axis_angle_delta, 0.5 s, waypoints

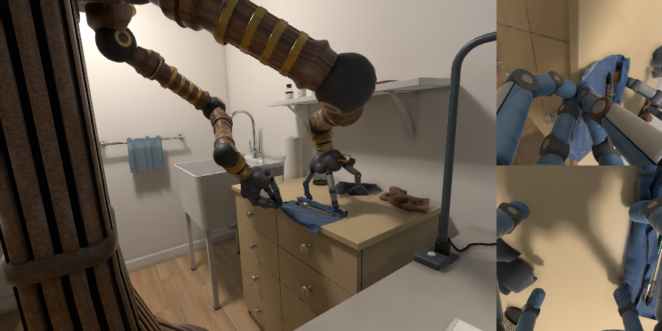R 730 -133 192, 24 0 -97, -68 71 -17, 160, tips 0 -90 179, 90 0 179, 0 90 179, -89 0 179. L 526 -35 176, 67 -1 -74, 53 70 47, 0, tips 0 8 183, 19 0 172, 4 -8 183, -11 0 184. Base. Camera 0 -781 494, 48 86 -18, 86 -50 -7

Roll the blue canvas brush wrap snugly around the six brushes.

right position: -1.0 0.0 0.1; gripper: 16.0; thumb: 0.0 0.0 0.0; index: 0.0 0.0 0.0; middle: 0.0 0.0 0.0; ring: -0.1 0.0 0.0
left position: 0.0 0.0 0.0; thumb: 0.0 -2.1 -1.1; index: 0.0 0.0 0.0; middle: -0.4 2.6 -1.4; ring: 2.7 0.0 -1.5
